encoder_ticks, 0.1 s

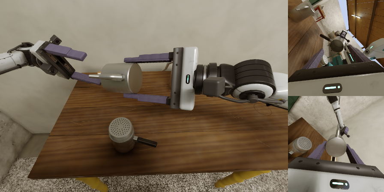R joints 71 53 -70 132 -111 26 144, 416 39 255, 34 91 -24, 65 -4 76, 81. L joints 86 48 -99 62 1 96 -28, 474 165 240, -34 -94 -1, -26 9 96, 108. Torso joints 318. Base. Camera 150 0 468, 69 0 -73, 0 -100 0
2857,2654,1250,3554,788,2342,3689,81,3026,2593,922,2750,2065,3141,1728,108,318,0,0,2048

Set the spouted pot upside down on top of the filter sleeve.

2975,2593,1263,3526,906,2535,3789,71,3027,2593,922,2749,2065,3142,1729,108,317,0,0,2048
